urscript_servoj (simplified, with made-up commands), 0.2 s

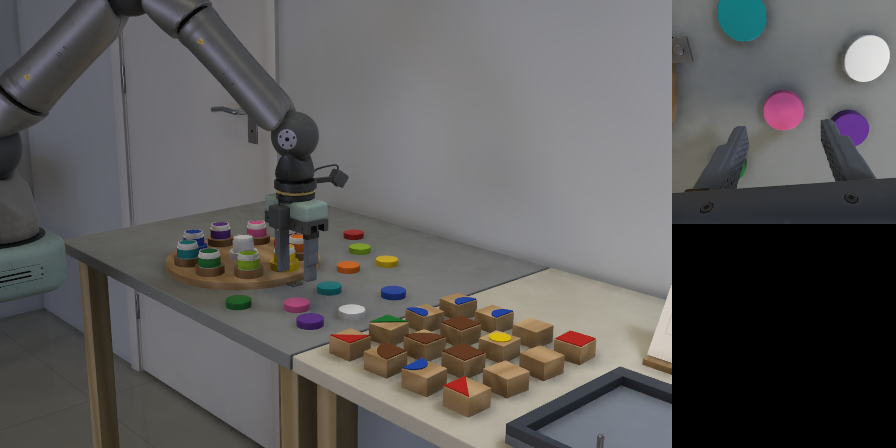R joints 45 39 -10 97 9 44 -58, 378 -427 71, 0 0 -100, 0 -100 0, 61. Torso joints 527. Camera -478 -1511 522, 63 73 -26, 75 -66 0
servoj([0.7779, 0.6873, -0.1668, 1.6992, 0.1496, 0.7665, -1.0148])
rq_move(114)
set_torso([0.527])

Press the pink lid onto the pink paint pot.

servoj([0.7827, 0.7225, -0.1588, 1.7055, 0.1554, 0.7255, -1.0181])
